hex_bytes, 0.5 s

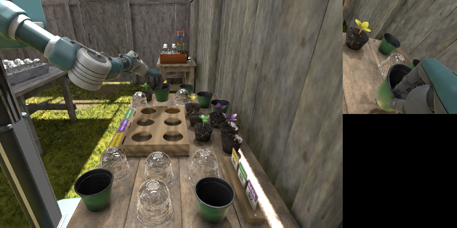R -94 314 999, 15 97 18, 68 -24 69, 3, tips 16 34 125, 21 51 126, 4 52 124, -13 48 122, -28 55 109. Base. Camera 470, 0 43 90, 100 1 0

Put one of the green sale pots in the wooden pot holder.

57F30D6AE8047EC800FFF800800800800800800800800800800800800800800800800800800
